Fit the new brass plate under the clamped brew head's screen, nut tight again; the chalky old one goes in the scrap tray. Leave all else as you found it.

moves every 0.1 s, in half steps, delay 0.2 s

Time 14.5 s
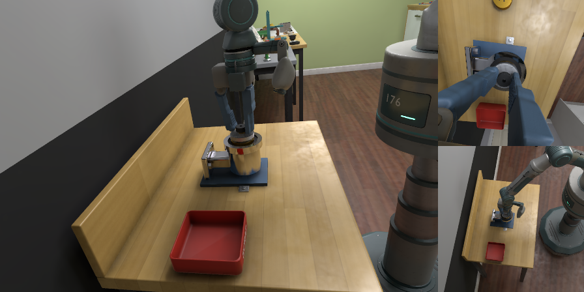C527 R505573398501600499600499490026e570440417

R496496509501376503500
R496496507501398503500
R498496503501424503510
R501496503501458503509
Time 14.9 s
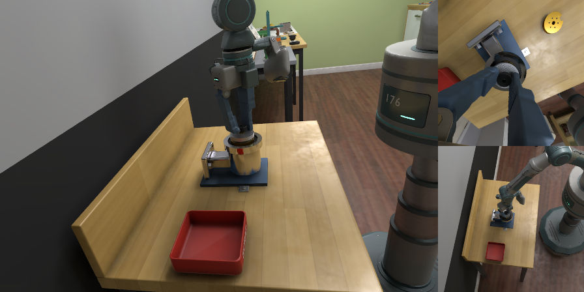C527 R504573401501600500572500570026e569441418

R503496502
hold
R502498501
hold
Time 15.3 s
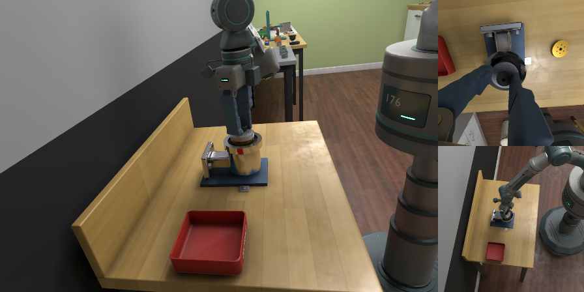C527 R504572401500600500551500586035e570440418

hold
hold
hold
R507498497500546500500
R512498493500594500500
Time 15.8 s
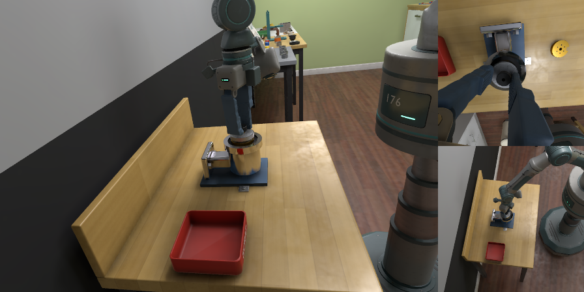C527 R504573401500600500552500586035e570440418

R512498489500622500500
R512498486500626500500
R507498486499626502500
R504498483499626502500
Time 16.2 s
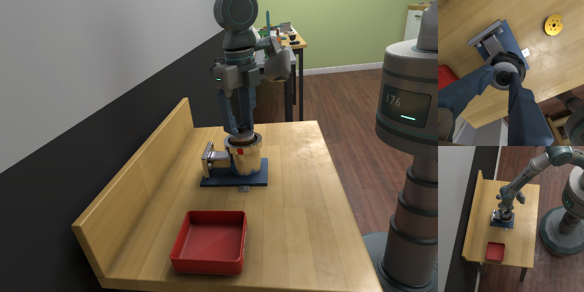C527 R506573400500600500593500538035e570440417

R498496484498626499500
R494498487498626499500
R490498489500628500500
R489498491499628502500
